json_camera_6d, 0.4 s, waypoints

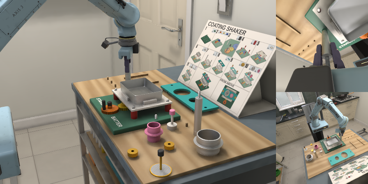R -38 -96 1222, 2 93 38, -13 38 -92, 20. Camera 1367, -2 -93 -38
{"arm": {"position": [-0.038, -0.096, 1.222], "rotation": [0.992, 0.028, -0.127, -0.128, 0.379, -0.917], "gripper": 0.020}}

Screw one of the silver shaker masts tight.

{"arm": {"position": [-0.031, -0.098, 1.217], "rotation": [0.493, 0.319, -0.810, -0.870, 0.214, -0.445], "gripper": 0.000}}
